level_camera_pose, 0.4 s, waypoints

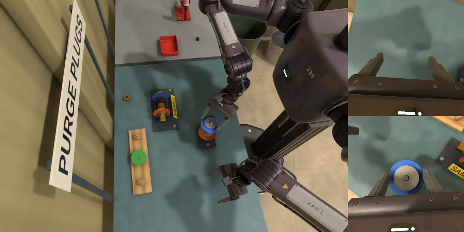R 167 855 407, -38 84 -39, -72 0 70, 70. L 178 905 150, -48 87 -13, -26 0 97, 95. Base. Camera 1819, 1 89 45, 100 -1 0
R542714352462584461428500570070 L545726287452587487474500597095 B500500500

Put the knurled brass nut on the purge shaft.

R536703358459584464434500575048
